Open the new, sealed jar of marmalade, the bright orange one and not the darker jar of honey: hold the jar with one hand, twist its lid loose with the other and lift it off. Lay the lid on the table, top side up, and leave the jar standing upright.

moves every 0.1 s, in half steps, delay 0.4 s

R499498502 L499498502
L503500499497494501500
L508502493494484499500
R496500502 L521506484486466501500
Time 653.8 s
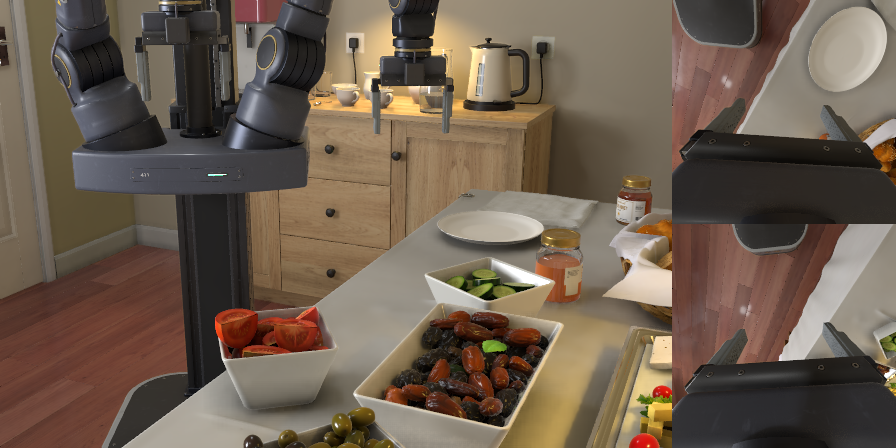C517 R443542562500600500600500500110e389463615 L534563602500600500600500500110e507456658

L536512474477446503500
L551516465470426508500
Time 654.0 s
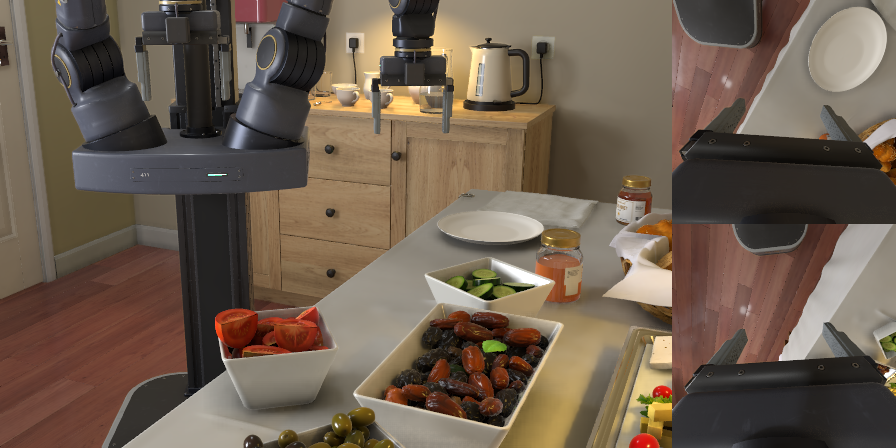C517 R443542561500600500600500500110e389463615 L534564602499600500600501502110e507456657

L559520458463414516500
L561522454462410522500
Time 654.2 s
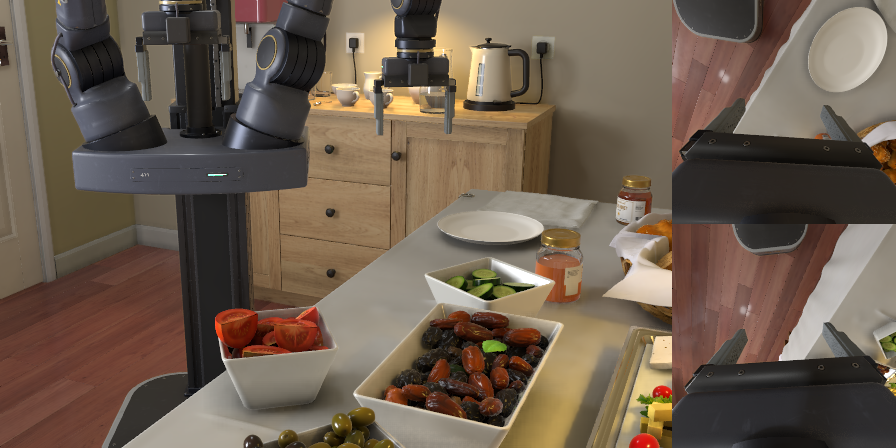C517 R443542562500600500600500500110e389463615 L536564600500600495599501513110e508456657

L565522452462408529500
L562522453461412535500
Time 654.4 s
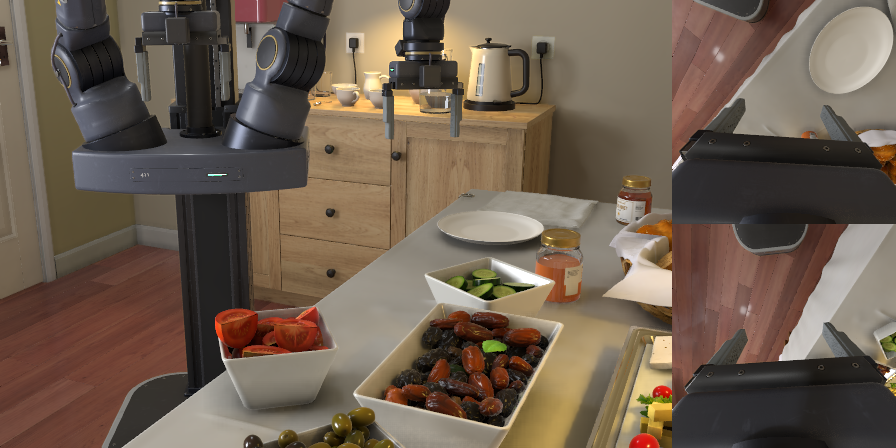C517 R442542562500600500600500500110e389463615 L541566596500599485593506537110e509457655

L562524453461414540500
L562524453461416547500
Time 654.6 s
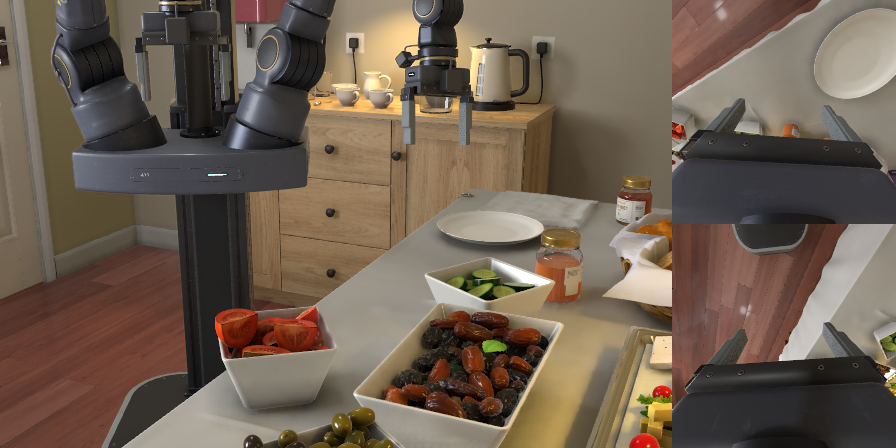C517 R442542562500600500600500500110e389463615 L548569592499596471575520563110e512458652

L560524452460420553500
L556526451461426559500
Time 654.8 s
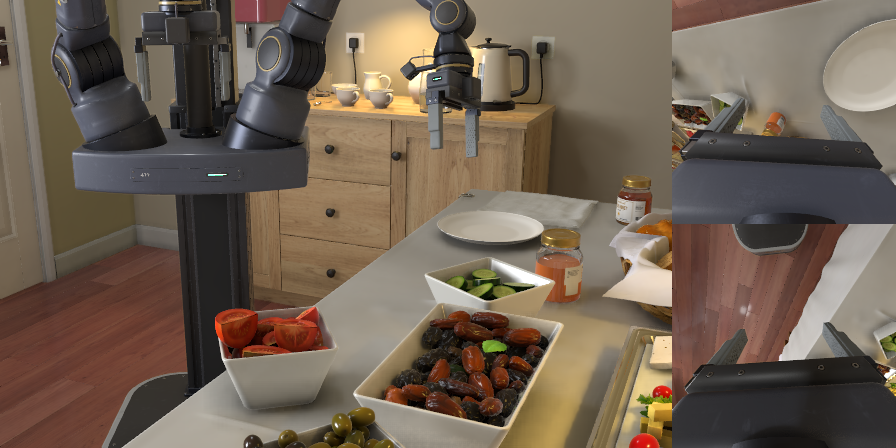C517 R442542561500600500600500500110e389463615 L555571586499591458548537580110e516460648

L554528450461430563500e575564486
L551530451461434568500
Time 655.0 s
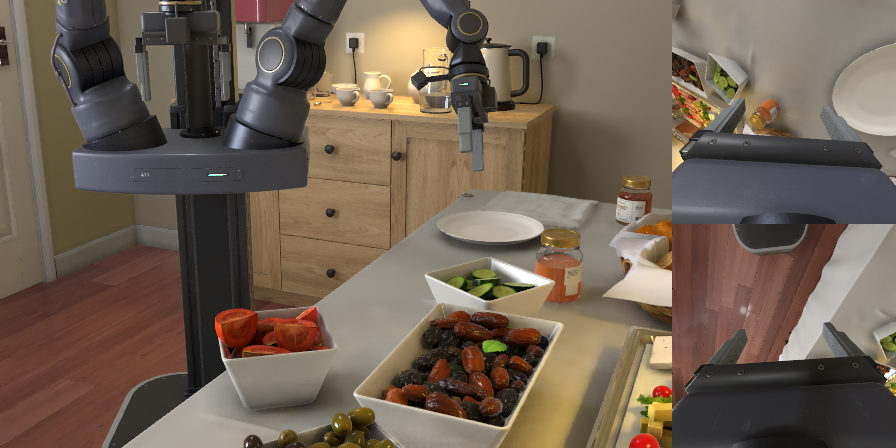C517 R442542562500600500600500500110e389463615 L562574581499584446514553583110e523464644

L550532453461438572500
L544536452459444578500
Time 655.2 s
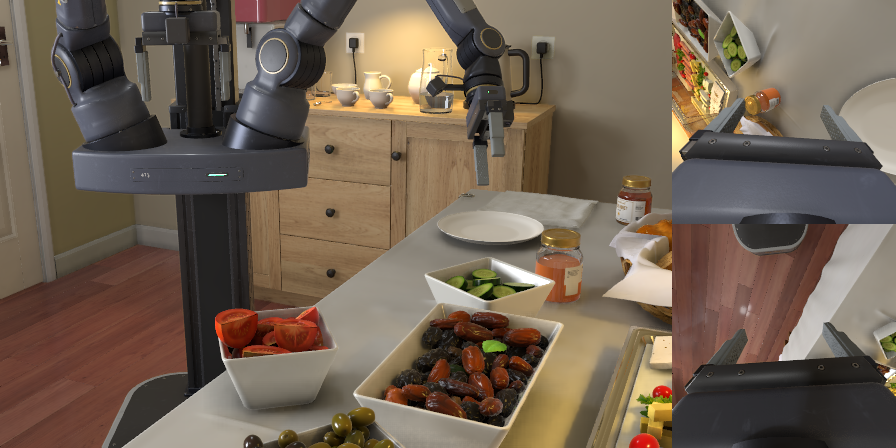C517 R443542562500600500600500500110e389463615 L568578577499576435479564574110e530470641

L539540453460450581500
L530542457464458578500
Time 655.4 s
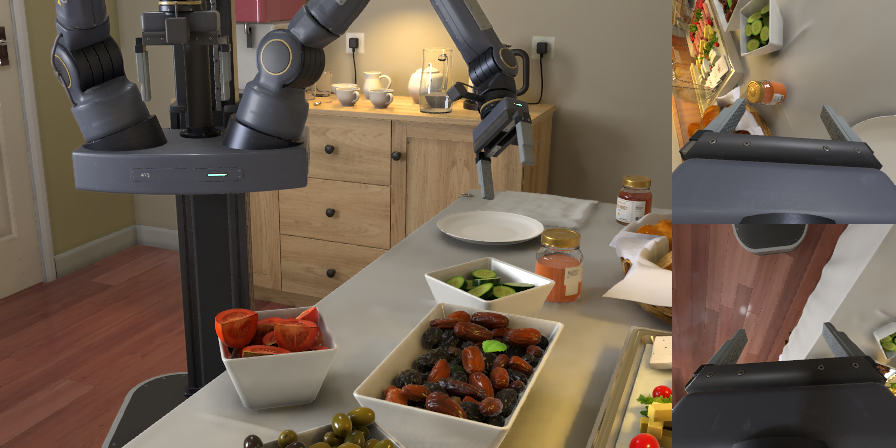C517 R443542562500600500600500500110e389463615 L574581571500566425448564557110e538477640

L521542464467466573500
L509532473471476557500
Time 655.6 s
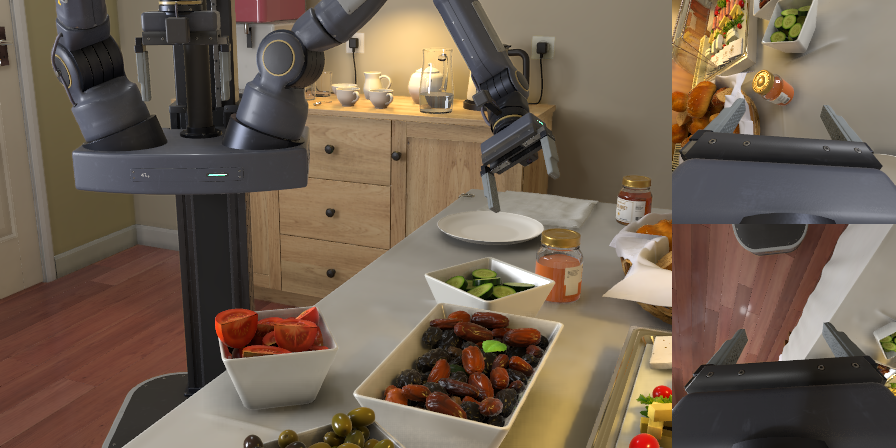C517 R443542562500600500600500500110e389463615 L580585567500555416422552534110e545486639

L502522485481486537500
L498510492491494520500
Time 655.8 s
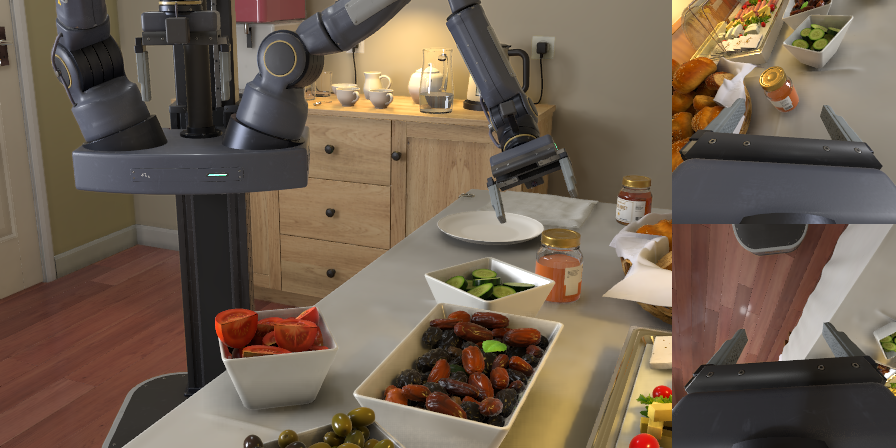C517 R443542562500600500600500500110e389463615 L583590562500544410406530515110e551496638

L497502498496498507500
hold
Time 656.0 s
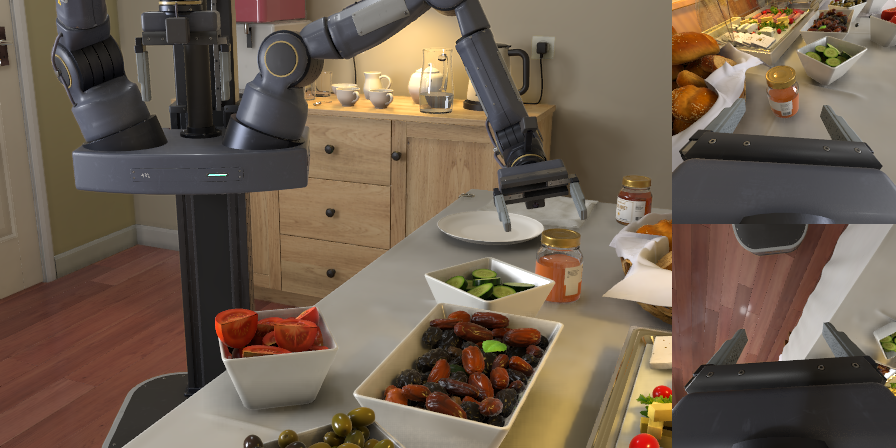C517 R443542561500600500600500500110e389463615 L585594559500534406400508503110e555506638

hold
hold
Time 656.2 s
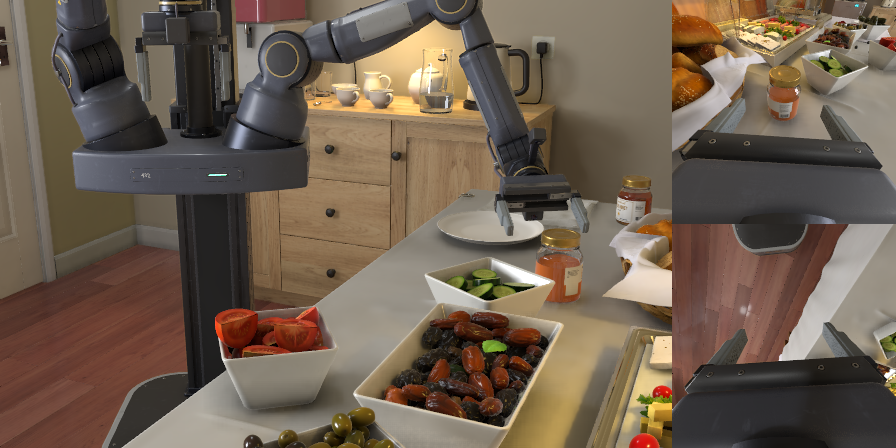C517 R442542562500600500600500500110e389463615 L585596558500530405400500500110e557509638

hold
L497496501
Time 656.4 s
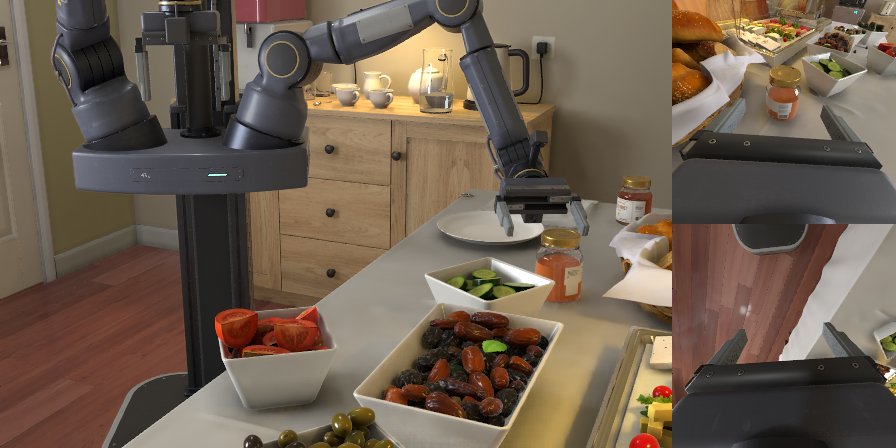C517 R442542562500600500600500500110e389463615 L585596558500529404400499500110e557509638

L496494502
hold
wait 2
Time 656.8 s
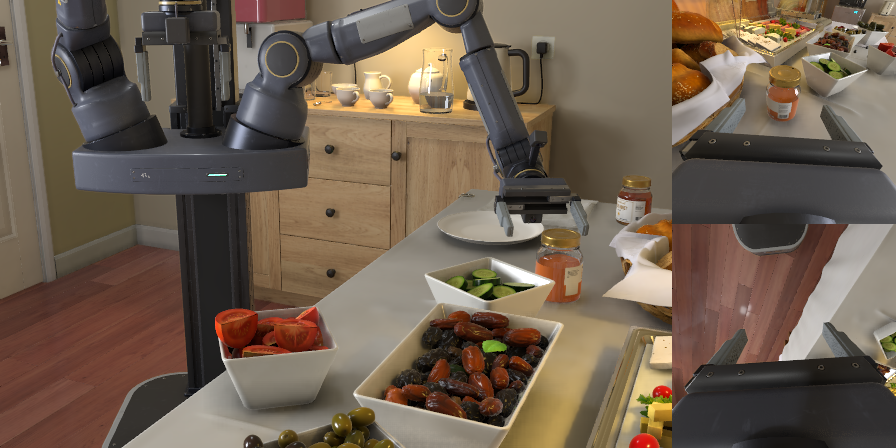C517 R442542562500600500600500500110e389463615 L585596558500529404400500500110e557509638

L497508485
L497520466500500500483
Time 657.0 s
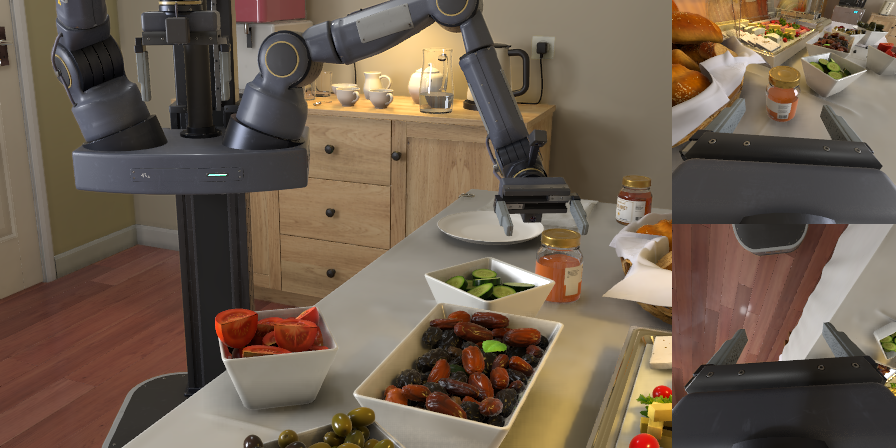C517 R442542562500600500600500500110e389463615 L585596558500529404400500500110e557509638

L497530441
L499532426500500500482
L497528425
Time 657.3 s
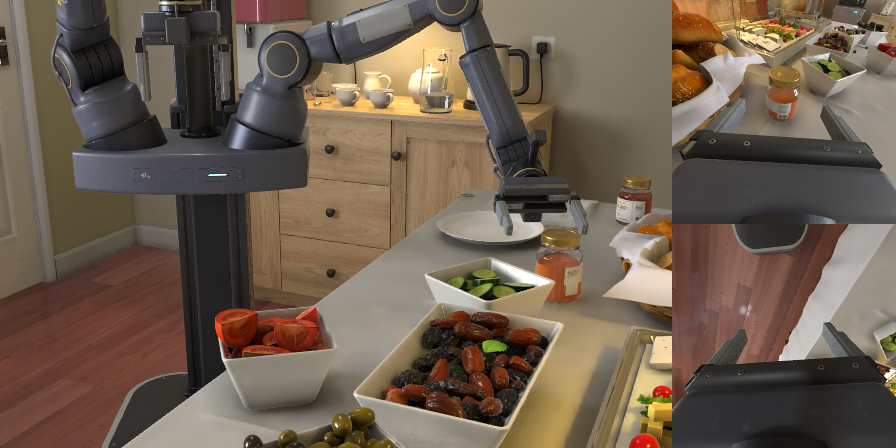C517 R442542562500600500600500500110e389463615 L585596557500529404400500500110e557510638

L497518441
L497510461
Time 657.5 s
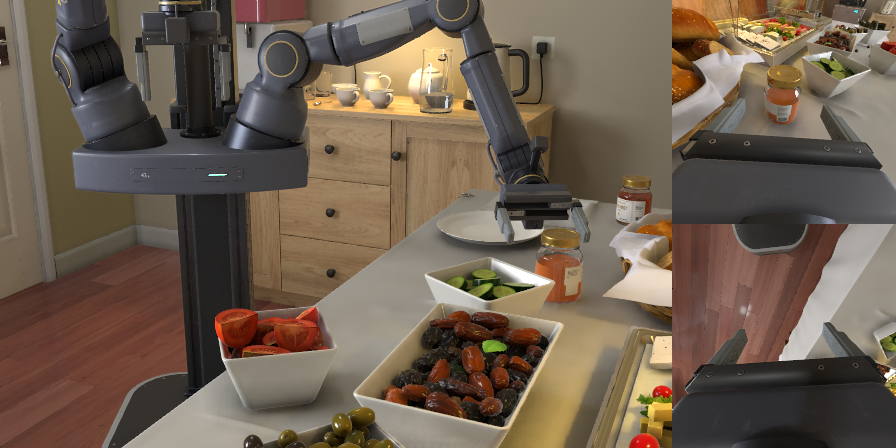C517 R442542562500600500600500500110e389463615 L585600551500529404400500500110e557514634

L499506478
L499500490
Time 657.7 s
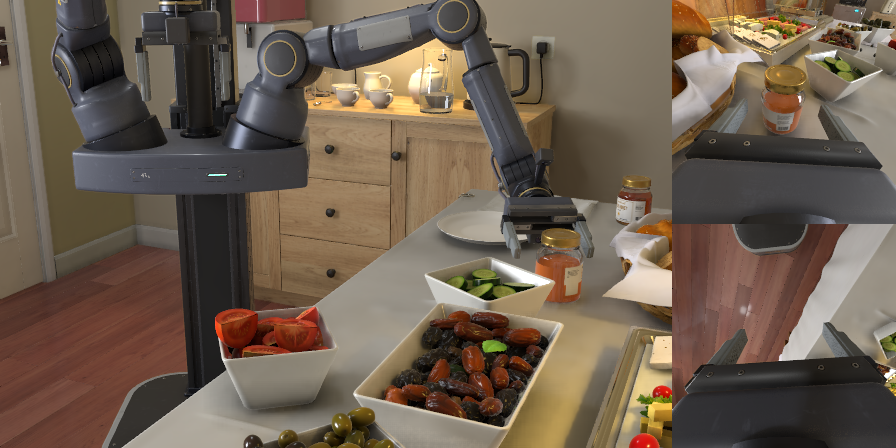C517 R443542561500600500600500500110e389463615 L585603543499530404400499501092e557519630

hold
hold
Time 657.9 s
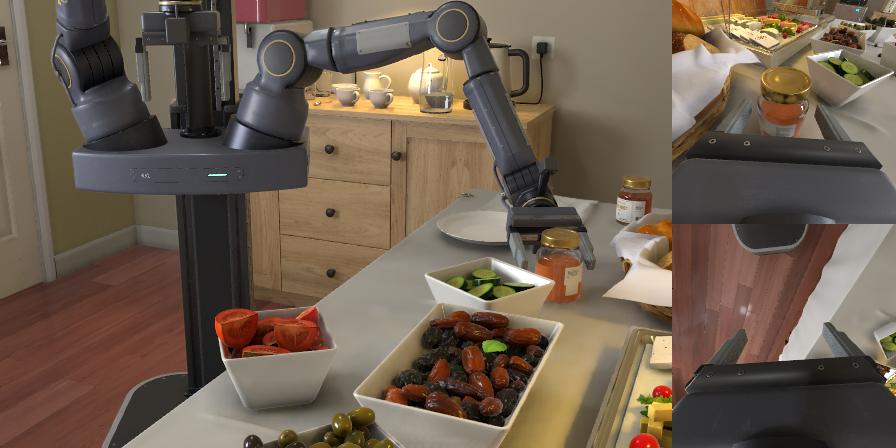C517 R442542561500600500600500500110e389463615 L585605538499530404400500501092e557522627

L498498503500500500460
L499498502500500500460
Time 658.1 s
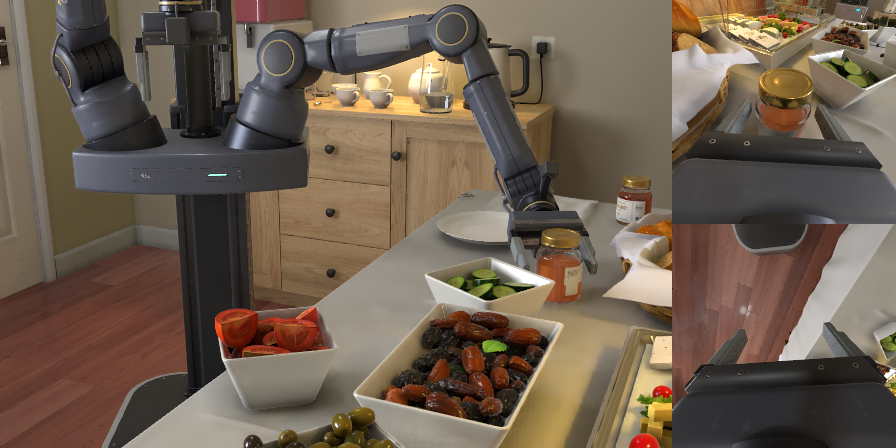C517 R442542562500600500600500500110e389463615 L585605536499529404400500501092e556523626

L499498502500500500460
hold
hold
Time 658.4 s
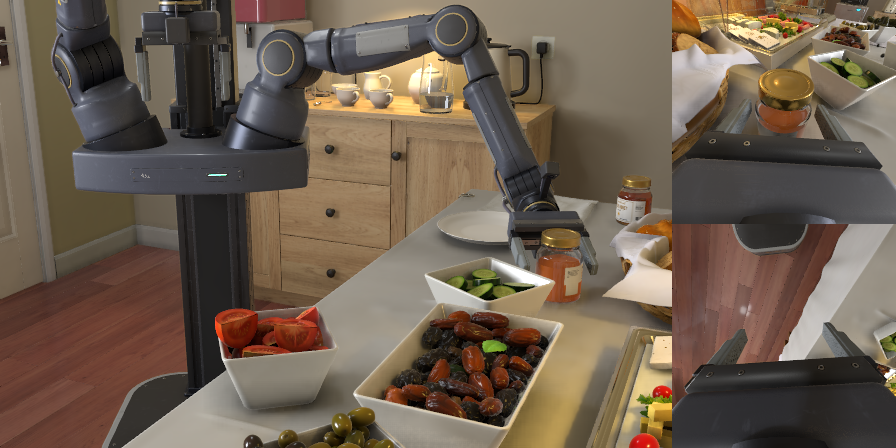C517 R442542562500600500600500500110e389463615 L585605536499530404400499500092e556522626

L496498502500500500460
L496498502500500500460
L497498501498500499490
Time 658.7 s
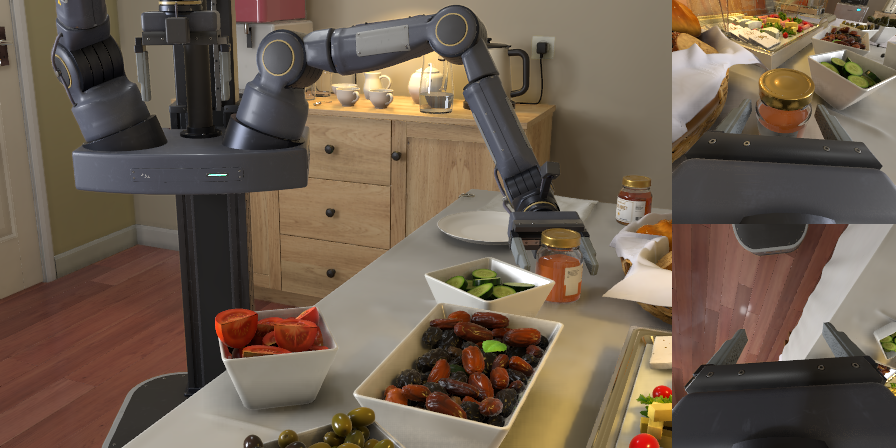C517 R442542562500600500600500500110e389463615 L585605536499530404400499500081e556522626

L499492502498500499490
L499486502500500500490
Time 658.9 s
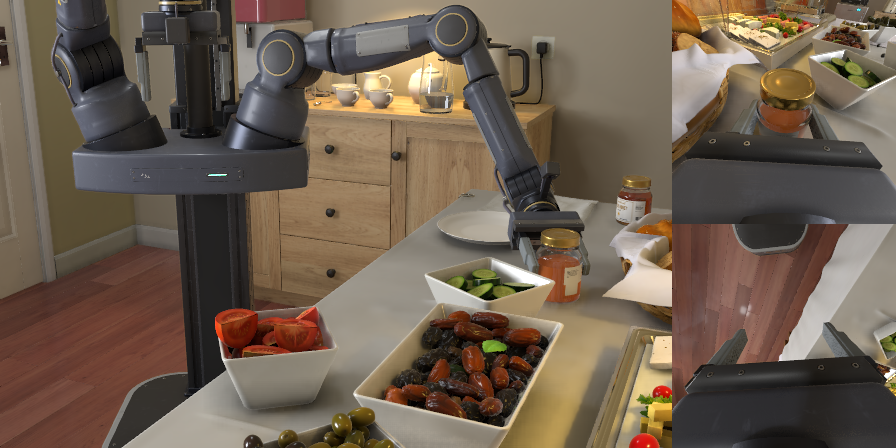C517 R443542562500600500600500500110e389463615 L585605536499530404400499500067e556522626

L499468502
L497448501
L499440502
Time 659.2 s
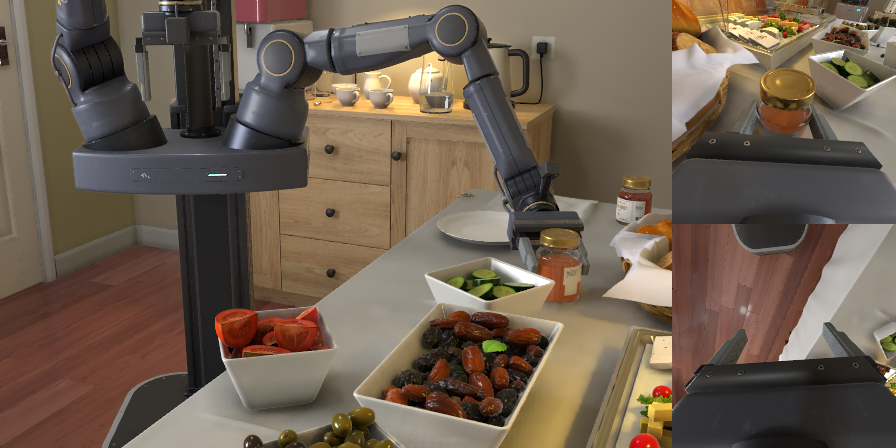C517 R442542562500600500600500500110e389463615 L585605536499529404400499500067e556522626

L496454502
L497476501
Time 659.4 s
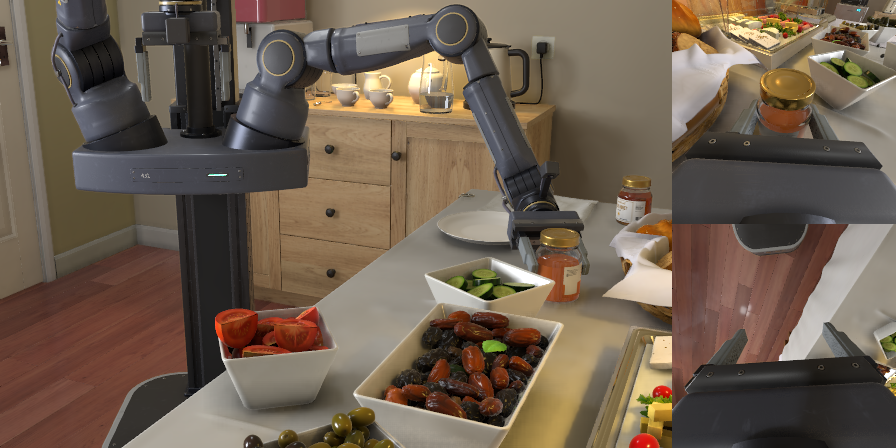C517 R443542561500600500600500500110e389463615 L585604537499530405400499500067e556520627

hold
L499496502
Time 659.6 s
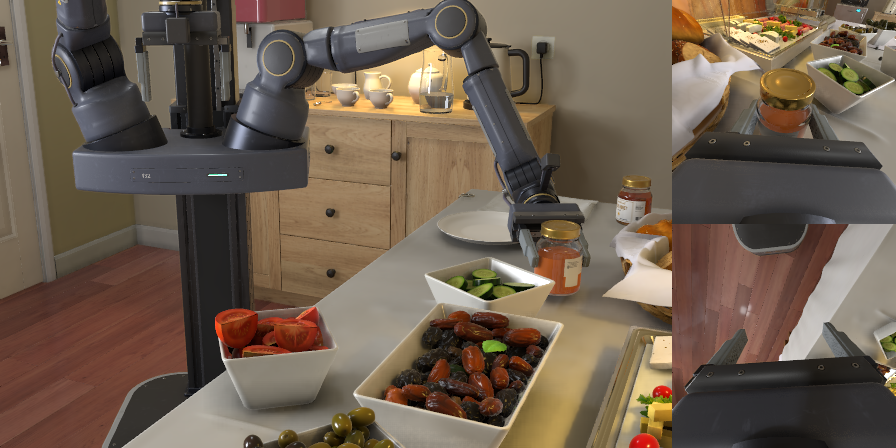C517 R442542562500600500600500500110e389463615 L585598536500529404400499500068e555515628

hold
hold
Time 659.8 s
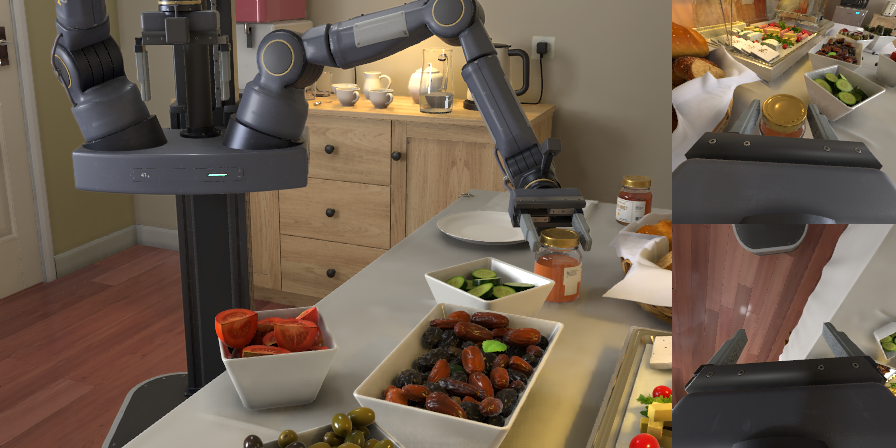C517 R442542562500600500600500500110e389463615 L584594537500529404400499500067e555513628

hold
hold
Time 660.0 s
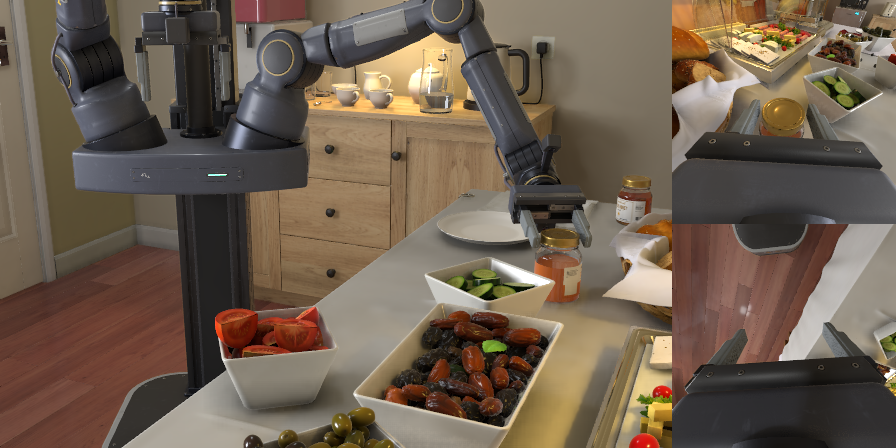C517 R443542561500600500600500500110e389463615 L585594536499529404400499500067e555513628

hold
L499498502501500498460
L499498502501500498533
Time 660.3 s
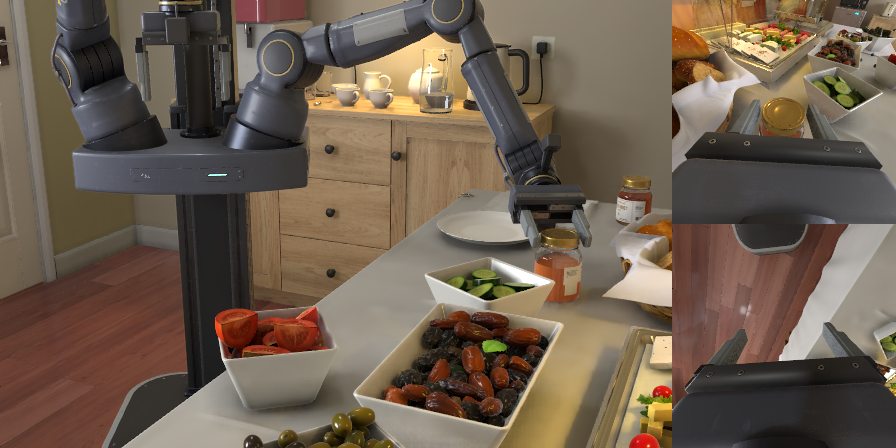C517 R442542562500600500600500500110e389463615 L585594536499529404400499500067e555513628

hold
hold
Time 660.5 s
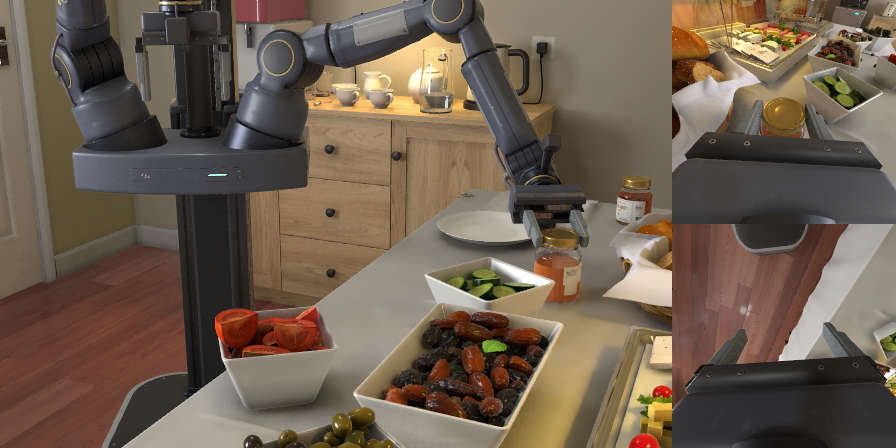C517 R442542562500600500600500500110e389463615 L585594536499529404400499500059e555513628

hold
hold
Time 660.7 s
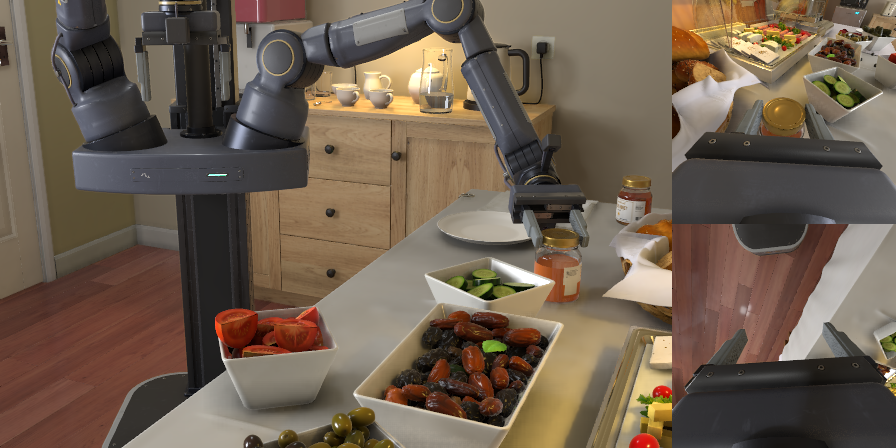C517 R442542562500600500600500500110e389463615 L585594536499530405400500500059e555513628

hold
L497498501
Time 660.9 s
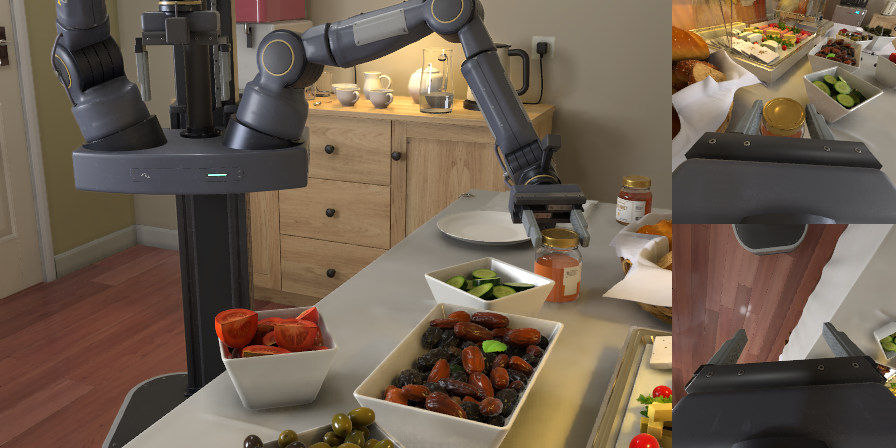C517 R442542562500600500600500500110e389463615 L585594536499530405400500500076e555513628

L497510501
L497526501
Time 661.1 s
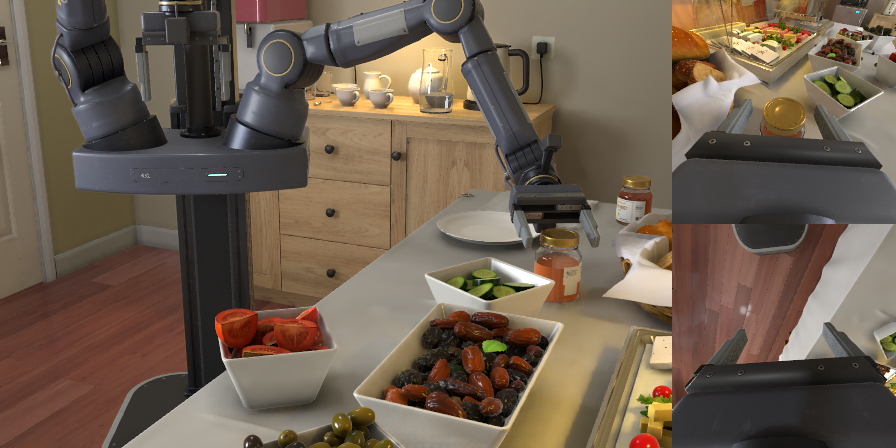C517 R443542562500600500600500500110e389463615 L585594536500530405400500500092e555513628

L496540502
L496544502
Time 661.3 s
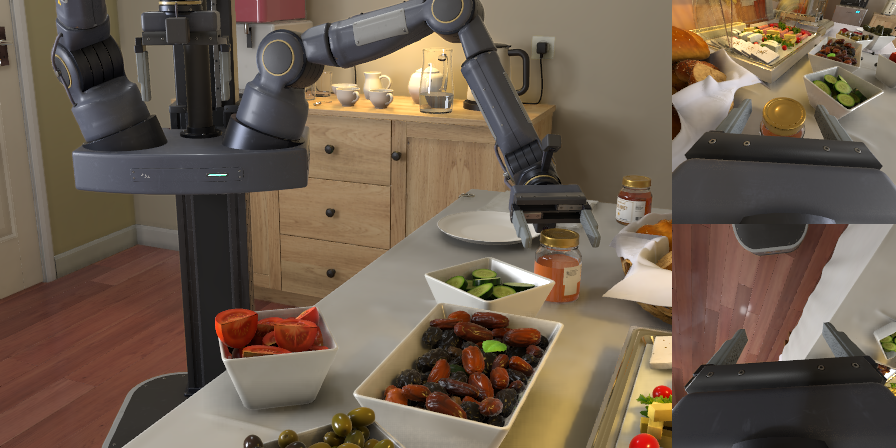C517 R442542562500600500600500500110e389463615 L585594536500530405400500500092e555513628

L497536501
L499522502
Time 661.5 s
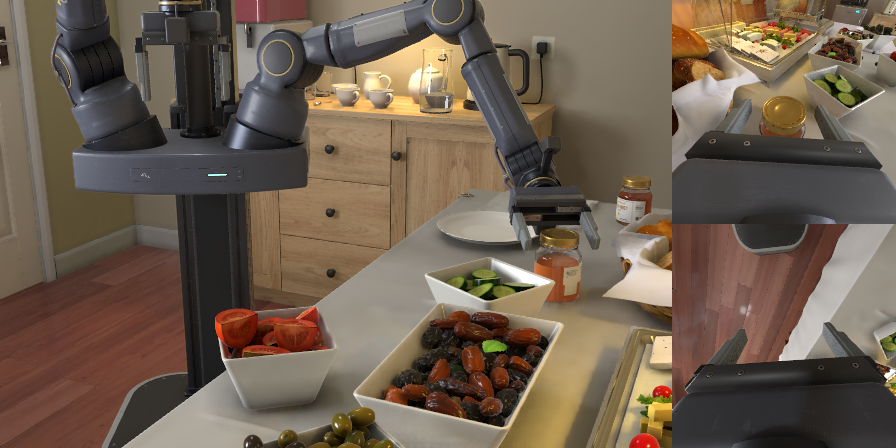C517 R442542562500600500600500500110e389463615 L585597536500530405400500500092e555515627

L499508502
hold
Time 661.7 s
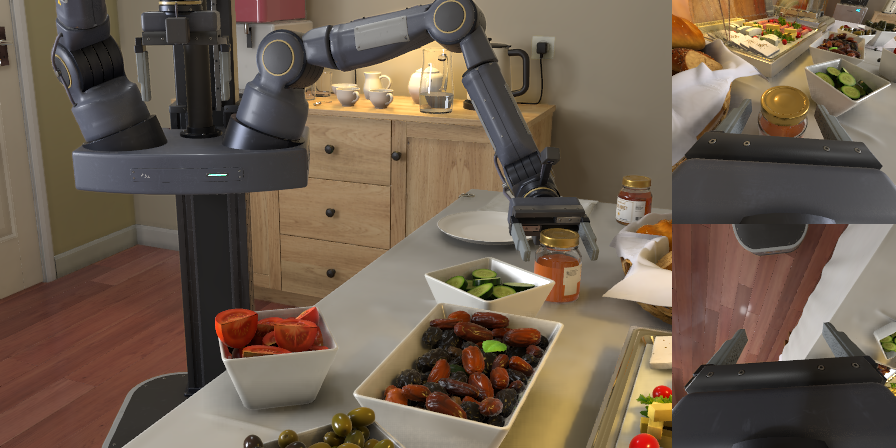C517 R443542562500600500600500500110e389463615 L584602536499530405400500501092e556519627

hold
L496498502500500500460
